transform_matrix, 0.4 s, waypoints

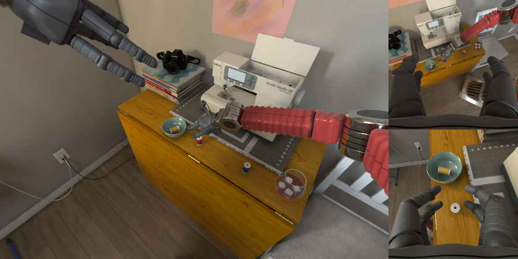R 644 -85 102, 54 43 -72, 62 -78 0, 45, tips 18 -31 147, 18 30 147, -18 30 146, -18 -31 147. L 432 68 533, 32 -66 -68, -92 -39 -4, 126, tips 18 74 147, 18 -74 147, -18 -74 147, -18 74 147. Camera 92 -9 674, 68 -8 -73, -12 -99 0
right matrix: 0.566 0.623 0.539 0.644 0.448 -0.782 0.434 -0.085 0.692 -0.005 -0.722 0.102; gripper: 0.045; thumb: 0.018 -0.031 0.147; index: 0.018 0.030 0.147; middle: -0.018 0.030 0.146; ring: -0.018 -0.031 0.147
left matrix: 0.239 -0.918 0.316 0.432 -0.640 -0.394 -0.660 0.068 0.730 -0.044 -0.682 0.533; gripper: 0.126; thumb: 0.018 0.074 0.147; index: 0.018 -0.074 0.147; middle: -0.018 -0.074 0.147; ring: -0.018 0.074 0.147

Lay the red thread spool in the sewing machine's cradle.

right matrix: 0.508 0.681 0.527 0.619 0.475 -0.732 0.488 -0.117 0.718 0.002 -0.696 0.087; middle: -0.018 0.030 0.147; ring: -0.018 -0.030 0.147
left matrix: 0.239 -0.918 0.317 0.432 -0.641 -0.394 -0.659 0.068 0.730 -0.046 -0.682 0.533
